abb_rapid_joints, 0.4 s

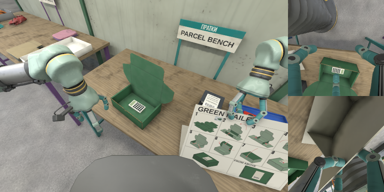R joints 112 62 -122 96 -93 115 7, 374 -360 249, -46 24 -86, -83 23 51, 48, tips 0 15 130, 30 27 147, -30 27 147. L joints 86 49 -79 130 -121 113 134, 368 186 239, -5 -9 -99, 0 100 -9, 100, tips 0 58 147, 50 -29 147, -50 -28 147. Torso joints 428. Base. Head 0 48. Camera 105 -1 661, 67 0 -75, 0 -100 0
T_ROB_R: MoveAbsJ [112.2,61.9,-121.9,95.9,-93.4,115.5,7.1], vmax, fine, tool0;
T_ROB_R: g_MoveTo 47.8;
T_ROB_R: Set_thumb [0.0,14.5,130.4];
T_ROB_R: Set_index [29.8,27.3,147.3];
T_ROB_R: Set_middle [-30.1,27.4,147.5];
T_ROB_L: MoveAbsJ [85.7,49.5,-79.4,130.1,-121.3,113.1,133.5], vmax, fine, tool0;
T_ROB_L: g_MoveTo 100.2;
T_ROB_L: Set_thumb [0.0,58.5,146.5];
T_ROB_L: Set_index [50.3,-29.1,146.8];
T_ROB_L: Set_middle [-50.1,-28.4,146.7];
Set_torso [427.8];
Set_base [0.0,0.0,0.0];
Set_head [0.0,48.0];

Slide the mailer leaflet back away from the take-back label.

T_ROB_R: MoveAbsJ [115.3,69.8,-123.4,98.2,-96.6,117.4,8.2], vmax, fine, tool0;
T_ROB_R: g_MoveTo 32.1;
T_ROB_R: Set_thumb [0.0,24.3,119.5];
T_ROB_R: Set_index [27.1,13.3,145.8];
T_ROB_R: Set_middle [-28.1,14.6,146.7];
T_ROB_L: g_MoveTo 99.7;
T_ROB_L: Set_thumb [0.0,58.9,146.5];
T_ROB_L: Set_index [50.0,-29.0,146.8];
T_ROB_L: Set_middle [-50.4,-28.7,146.7];
Set_base [-0.1,-0.1,0.0];
